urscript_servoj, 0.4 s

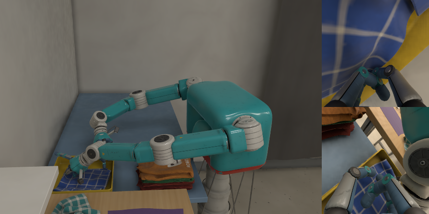R joints 72 31 -63 63 131 -57 16, 553 12 92, -10 87 -48, 99 12 1, 5, tips 0 -8 120, -17 0 79, 0 10 123, -96 0 108. L joints 84 7 -80 29 81 -31 -87, 723 -20 18, 61 -38 -70, 60 79 10, 0, tips 0 -11 109, -17 0 79, 0 -22 123, -98 0 106. Torso joints 353. Base. Camera 607 1088 786, -24 -89 -38, -97 24 4
servoj([1.2572, 0.5436, -1.0928, 1.0980, 2.2879, -0.9915, 0.2769]) # right
rq_move(246) # right
set_thumb([0.000, -0.008, 0.120]) # right
set_index([-0.017, 0.000, 0.079]) # right
set_middle([0.000, 0.010, 0.123]) # right
set_ring([-0.096, 0.000, 0.108]) # right
servoj([1.4624, 0.1267, -1.4002, 0.5020, 1.4147, -0.5394, -1.5219]) # left
rq_move(255) # left
set_thumb([0.000, -0.011, 0.109]) # left
set_index([-0.017, 0.000, 0.079]) # left
set_middle([0.000, -0.022, 0.123]) # left
set_ring([-0.098, 0.000, 0.106]) # left
set_torso([0.353])
set_base([0.000, 0.000, 0.0000])

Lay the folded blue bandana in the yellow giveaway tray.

servoj([1.2962, 0.5395, -1.1328, 1.0898, 2.2485, -1.0237, 0.3012]) # right
set_index([-0.017, 0.000, 0.080]) # right
set_ring([-0.098, 0.000, 0.107]) # right
servoj([1.4636, 0.1164, -1.3994, 0.4835, 1.4164, -0.5390, -1.5340]) # left
set_thumb([0.000, -0.011, 0.110]) # left
set_base([0.000, 0.000, -0.0001])
